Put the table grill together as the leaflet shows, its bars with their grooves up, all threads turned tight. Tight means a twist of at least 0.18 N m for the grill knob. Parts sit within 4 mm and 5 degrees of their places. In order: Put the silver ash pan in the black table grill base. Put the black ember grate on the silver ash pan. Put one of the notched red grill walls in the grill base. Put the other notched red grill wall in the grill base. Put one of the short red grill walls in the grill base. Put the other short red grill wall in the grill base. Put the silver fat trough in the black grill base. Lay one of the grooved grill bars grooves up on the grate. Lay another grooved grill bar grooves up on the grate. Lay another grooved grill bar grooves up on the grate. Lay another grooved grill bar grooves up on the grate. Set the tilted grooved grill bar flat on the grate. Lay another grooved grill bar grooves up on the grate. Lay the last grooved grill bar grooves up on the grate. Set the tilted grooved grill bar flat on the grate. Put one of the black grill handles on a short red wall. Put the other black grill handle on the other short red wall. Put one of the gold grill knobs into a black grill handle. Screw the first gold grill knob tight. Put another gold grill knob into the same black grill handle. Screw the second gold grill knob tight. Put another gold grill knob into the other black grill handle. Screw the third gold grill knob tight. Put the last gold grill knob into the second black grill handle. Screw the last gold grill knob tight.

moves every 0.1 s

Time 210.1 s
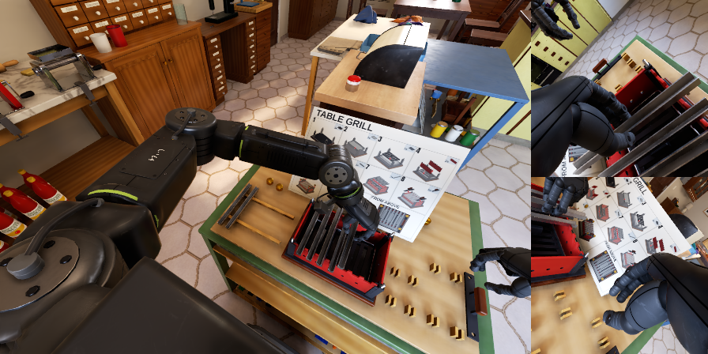C549 R604607281499599511489489599018t513524604i520555606m506555606r492534555l482533549e621552181 L556623310499600500413499549010t512474604i520452605m505452605r492464547l482465543e464568334 E529549

L505519496
hold
hold
hold
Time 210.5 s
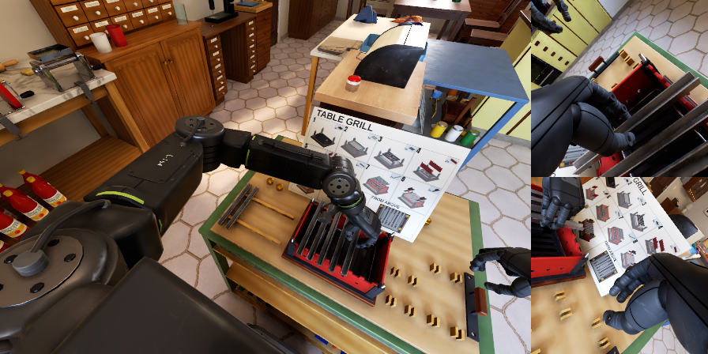C549 R604607281499599511489489599018t513524604i520555606m506555606r492534555l482533549e621552181 L557628309499600500413499549010t512474604i520452605m505452605r492464547l482465543e466571333 E529549

hold
L499499500
hold
L498499500
hold
L498499500
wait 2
L499500500499500498500
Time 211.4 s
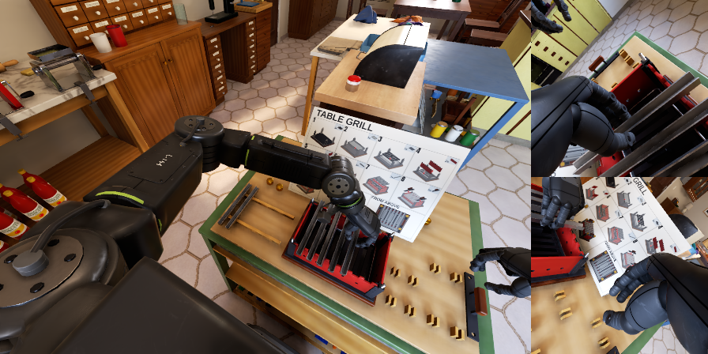C549 R604607281499599511489489599018t513524604i520555606m506555606r492534555l482533549e621552181 L557628309500600501413499549010t512474604i520452605m505452605r492464547l482465543e466571333 E529549

L499501500498499496500
L499502499498499496500
L499502499
L499504499
